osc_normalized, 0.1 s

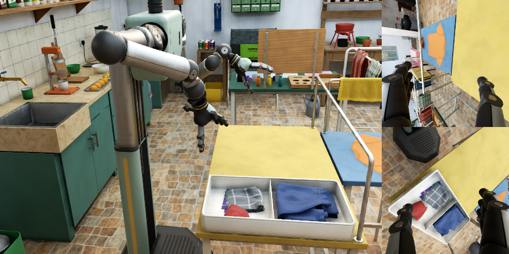R 329 -291 303, 20 37 -91, 42 81 42, 126, tips 0 -76 145, 23 74 147, 0 74 147, -23 74 147. L 503 235 385, 79 -1 -62, -62 1 -79, 126, tips 0 76 145, 23 -74 147, 0 -74 146, -23 -74 146. Base. Camera 518 -1591 869, -19 91 -37, 98 19 -4

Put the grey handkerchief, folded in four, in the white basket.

done
